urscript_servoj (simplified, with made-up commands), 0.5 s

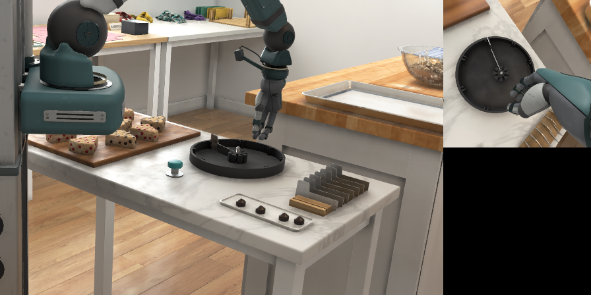R joints -22 40 101 39 -30, 492 167 104, -37 -47 -80, 50 63 -60, 15, tips 15 32 124, 24 62 125, 6 62 125. Torso joints 670. Base. Camera 56 -1306 534, 22 93 -30, 98 -21 8
servoj([-0.3777, 0.6966, 1.7580, 0.6878, -0.5229])
rq_move(216)
set_thumb([0.015, 0.032, 0.124])
set_index([0.024, 0.062, 0.125])
set_middle([0.006, 0.062, 0.125])
set_torso([0.670])
set_base([0.000, 0.000, 0.0000])

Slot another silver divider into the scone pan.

servoj([-0.2041, 0.6817, 1.7769, 0.6866, 0.2008])
set_base([0.000, 0.000, 0.0002])
